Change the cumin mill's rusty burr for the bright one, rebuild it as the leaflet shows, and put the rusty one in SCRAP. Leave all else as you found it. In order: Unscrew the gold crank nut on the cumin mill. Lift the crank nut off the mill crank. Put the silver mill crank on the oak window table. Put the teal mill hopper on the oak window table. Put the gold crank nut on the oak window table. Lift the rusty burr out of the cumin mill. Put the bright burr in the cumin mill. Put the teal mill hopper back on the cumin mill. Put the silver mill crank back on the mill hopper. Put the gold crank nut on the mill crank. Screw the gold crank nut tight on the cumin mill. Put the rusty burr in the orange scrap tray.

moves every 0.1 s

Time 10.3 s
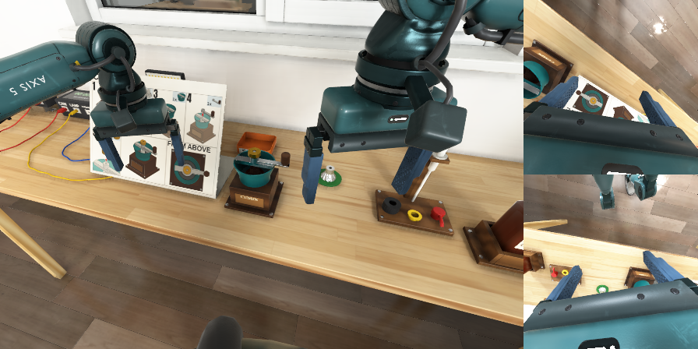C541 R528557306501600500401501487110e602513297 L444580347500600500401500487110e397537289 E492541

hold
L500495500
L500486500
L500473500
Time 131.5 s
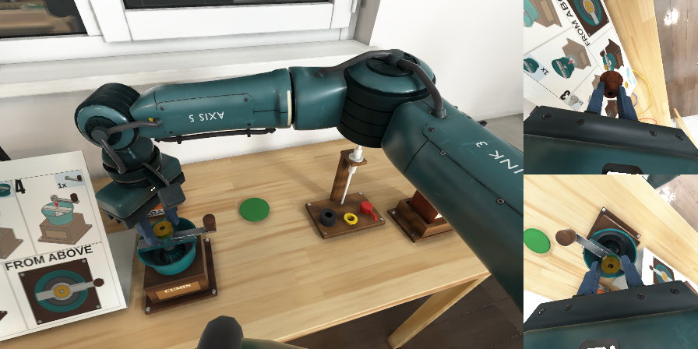C541 R456590315500600500453500412039e531530315 L382566288478597510458500409023e364540219 E492541

hold
hold
hold
hold
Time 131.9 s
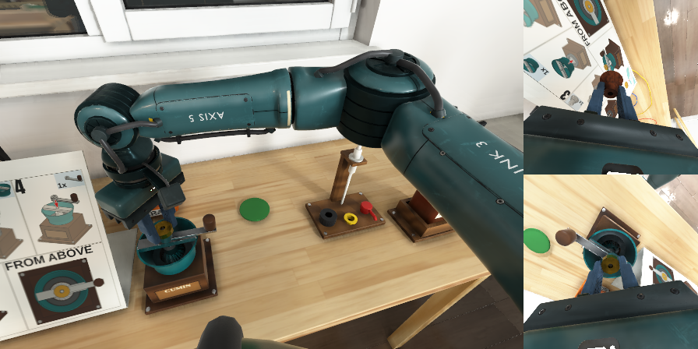C541 R456591315500600500453500412029e531530315 L382566288478597510458500409023e364540219 E492541

R500500500500515500500
R500500500500537500500
R500500500500551500500e499490498
R500500500500554500500
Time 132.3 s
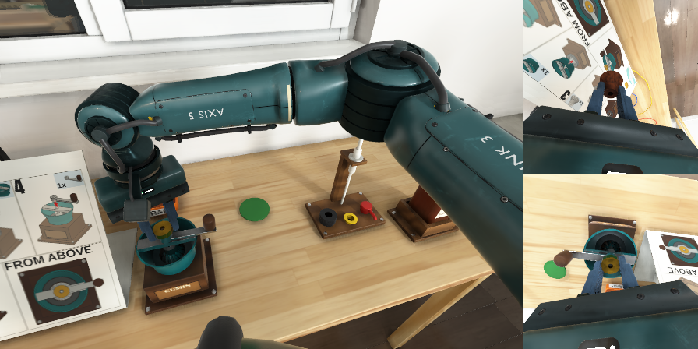C541 R456590315500600500412500452029e531528315 L382566288478597510458500409023e364540219 E492541

R500500500500554500500
R500500499500555499500
R499500499500554500500
R499500499499554500500
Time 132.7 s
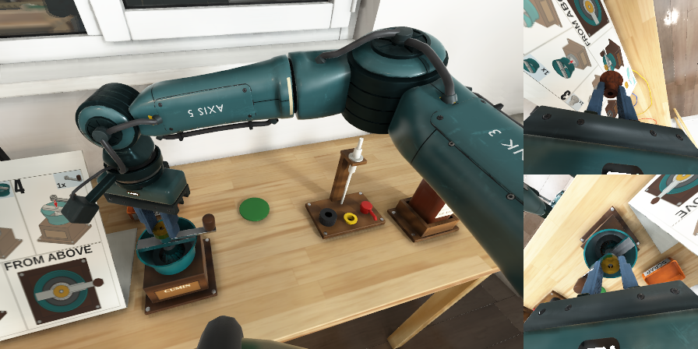C541 R456590315500600501405500532029e531525314 L382566288478597510458500409023e364540219 E492541

R499500499499555500500
R498500499499554500500
R498500499499554500500
R498500500499555500500
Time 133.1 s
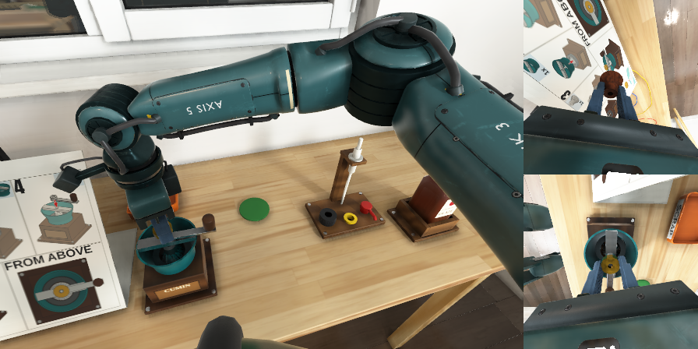C541 R457590315500600501461499592029e531522313 L382566288478597510458500409023e364540219 E492541

R497500500499555500500
R497500500499555500500
R497500501499554500500
R497500501499554500500e496489495
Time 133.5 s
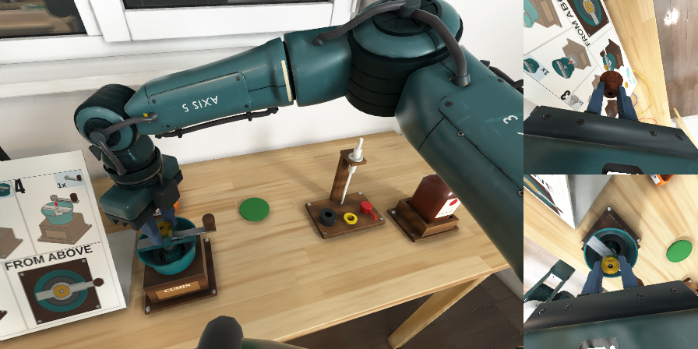C541 R457590315501600500542499591029e530518312 L382566288478597510458500409023e364540219 E492541

R497500501500555501500
R497500502500555501500
R497500502500555500500
R498500502500555500500
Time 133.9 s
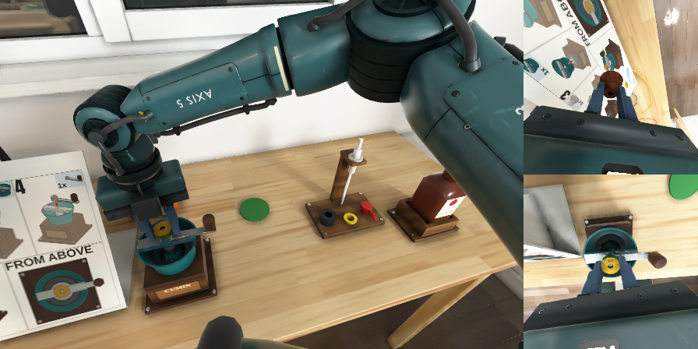C541 R456591314501600500596499529029e528513310 L382566288478597510458500409023e364540219 E492541

R498500503500555500500
R498500503500554500500
R499500503500554500500
R499500503500555500500
